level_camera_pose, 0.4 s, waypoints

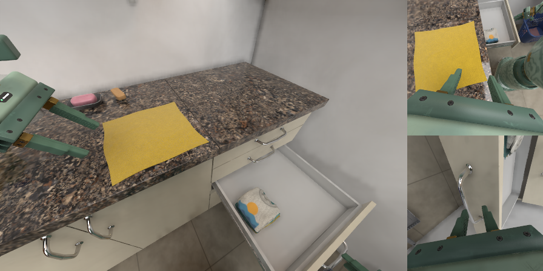R 524 674 11, -12 65 75, -33 -74 59, 32. L -238 198 188, 51 83 20, 16 14 -98, 60. Base. Head 0 46. Camera 742, 0 72 70, 100 0 0
R631668253488565575467426559032 L441550297551583520516514402060 B500500500 E500500

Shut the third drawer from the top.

R630678255485559579470421554032
